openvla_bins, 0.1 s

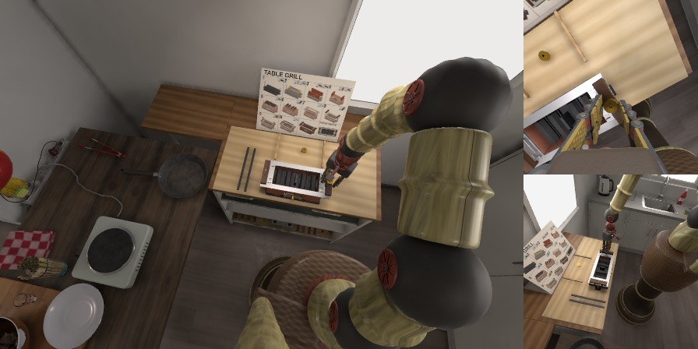R 283 25 980, 0 41 91, 78 57 -26, 34. Base. Camera 1045, 0 -41 -91

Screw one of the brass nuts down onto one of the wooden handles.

128 128 128 128 109 87 66 128 128 128
